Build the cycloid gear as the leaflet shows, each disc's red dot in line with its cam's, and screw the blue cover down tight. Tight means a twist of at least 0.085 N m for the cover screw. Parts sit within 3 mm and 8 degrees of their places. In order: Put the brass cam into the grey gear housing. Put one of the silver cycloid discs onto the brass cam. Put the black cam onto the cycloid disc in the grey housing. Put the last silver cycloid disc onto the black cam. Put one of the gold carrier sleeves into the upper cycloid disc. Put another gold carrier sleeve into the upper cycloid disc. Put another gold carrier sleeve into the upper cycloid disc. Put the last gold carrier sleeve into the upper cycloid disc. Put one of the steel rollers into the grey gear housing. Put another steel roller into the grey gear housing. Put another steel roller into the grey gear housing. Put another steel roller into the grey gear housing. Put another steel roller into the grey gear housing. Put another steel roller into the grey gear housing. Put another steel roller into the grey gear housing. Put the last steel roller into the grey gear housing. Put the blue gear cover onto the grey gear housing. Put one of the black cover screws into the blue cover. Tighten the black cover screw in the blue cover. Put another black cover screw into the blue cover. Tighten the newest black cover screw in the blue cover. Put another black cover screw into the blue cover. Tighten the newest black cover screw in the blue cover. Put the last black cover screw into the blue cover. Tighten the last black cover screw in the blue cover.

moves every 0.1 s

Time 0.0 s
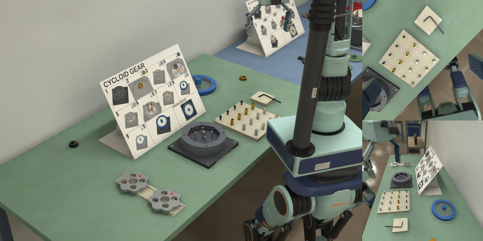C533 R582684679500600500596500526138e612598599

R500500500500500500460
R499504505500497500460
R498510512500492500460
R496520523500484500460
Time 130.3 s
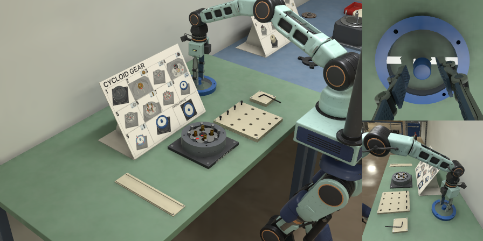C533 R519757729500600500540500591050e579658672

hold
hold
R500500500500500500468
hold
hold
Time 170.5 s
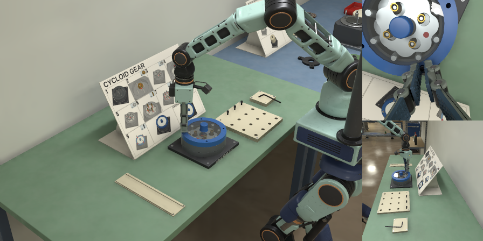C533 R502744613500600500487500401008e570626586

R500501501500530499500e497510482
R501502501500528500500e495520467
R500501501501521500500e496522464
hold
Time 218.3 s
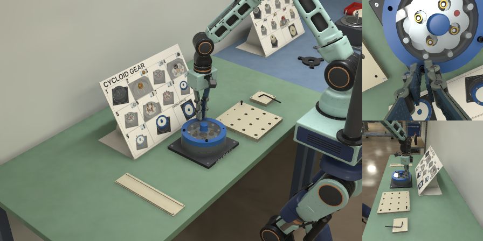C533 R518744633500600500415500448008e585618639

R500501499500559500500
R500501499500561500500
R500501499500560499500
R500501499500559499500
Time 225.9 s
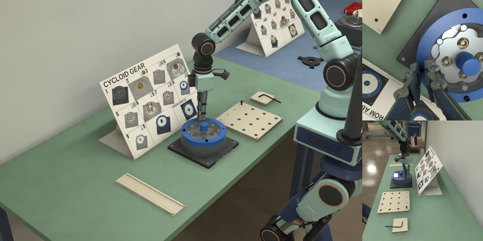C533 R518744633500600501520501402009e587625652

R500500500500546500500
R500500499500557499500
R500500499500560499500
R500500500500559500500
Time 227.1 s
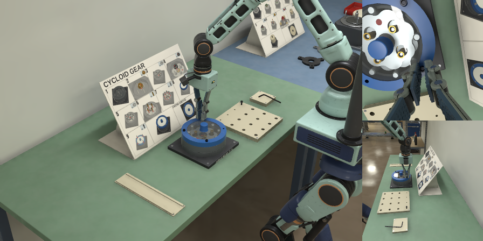C533 R518744633500600500430500572009e583616630

R500500500501559500500
R500500500500560499500
R500500500500559500500
R501500500500560500500
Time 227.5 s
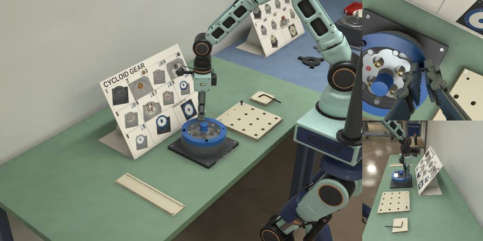C533 R518744633500600500512500599009e582615622

R501500500500560500500
R501500500500559499500
R501500500500559499500
R501500500500559500500
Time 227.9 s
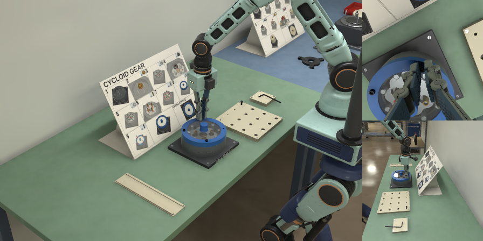C533 R518744633500600500585500553009e580615615

R501500499500560500500
R500500499500560499500
R500500499500560499500
R500500499500559500500
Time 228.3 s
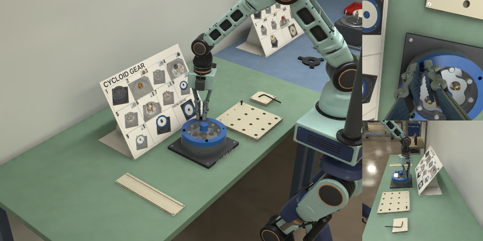C533 R518744633500600499594500466009e578616608

R500500499501559500500
R500500499500559499500
R500500499500559500500
R500500499500559500500
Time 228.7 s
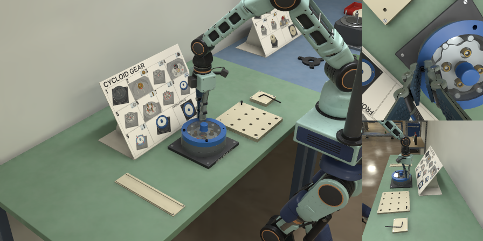C533 R518744632500600499533499405009e577618600

R500500499500559500500
R500500500500560499500e492511473
R500501500500555499500e489519462
R500500500501535499500
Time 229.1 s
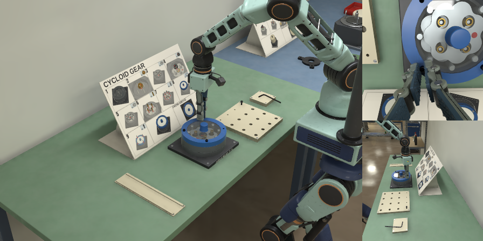C533 R518744632499600498449498414009e573623588

R500500500501512500500e497508485
hold
hold
R500499500500476500510e500500499
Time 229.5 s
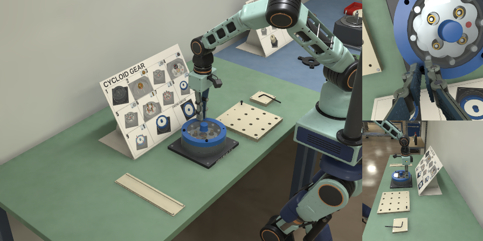C533 R518744632499600499440499420009e572625585

R500499500500452500500
R500498500501443500500
R500499501500444500500
R500500500500445500500
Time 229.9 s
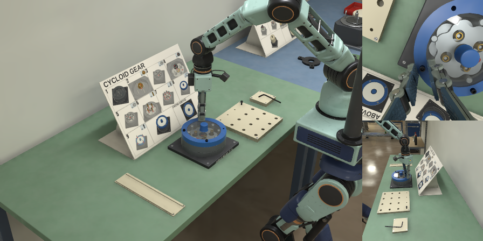C533 R518744632500600500513500401019e574622590

R500500500500445500500
R501500500500443500500
R501499500500444500500
R500500500500445500500
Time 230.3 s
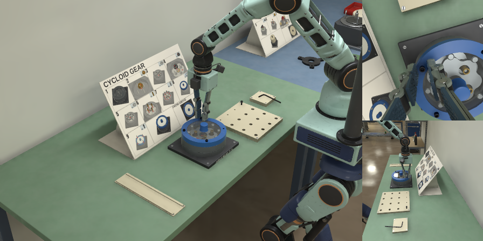C533 R518744632500600500582500443019e576618598

R500500500500445500500
R500500500500444500500
R500499500499443500500
R500500500499445500500
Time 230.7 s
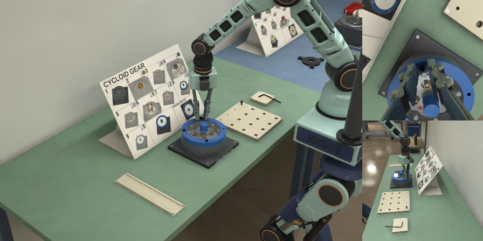C533 R518744632500600500597500523019e578616606

R500500501500445500500
R500500500500445500500
R500500500500444500500
R499500500500444500500
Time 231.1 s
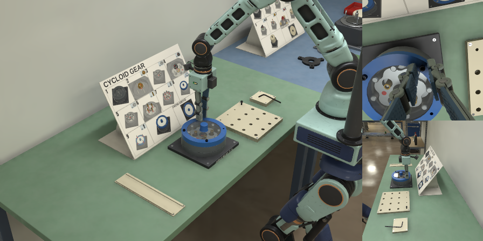C533 R518744633500600500548500588019e580615613

R500500500500444500500
R500500500500444500500
R500500500500444500500
R500500500500444500500
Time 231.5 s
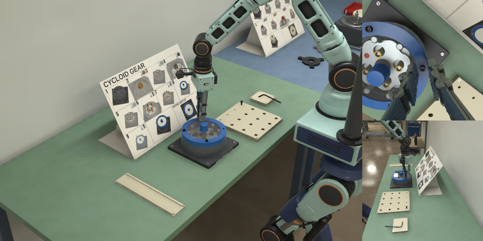C533 R518744633500600500467500594019e582615620

R500500500500444500500
R500501500500444500500
R500501500500444500500
R500500500500445500500e502502513
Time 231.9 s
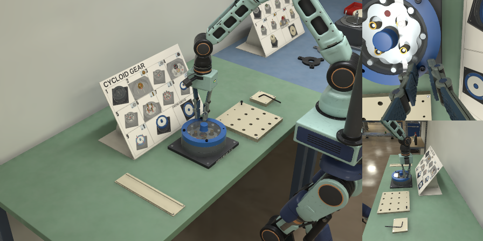C533 R518744633500600501407500538019e583616628

R500499500500445500500
R500500500500443500500
R501501500500444500500
R500501500500445500500
